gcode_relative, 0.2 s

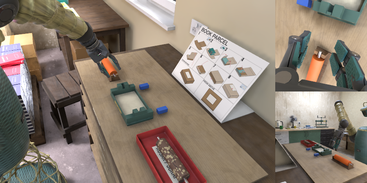R 617 101 121, 48 6 -87, -86 -12 -49, 52. Camera 496 -810 675, 21 77 -60, 97 -26 1

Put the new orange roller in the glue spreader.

G91 G1 X-10.6 Y45.9 Z-3.6 A0.4 B-0.7 C0.3 S52.0
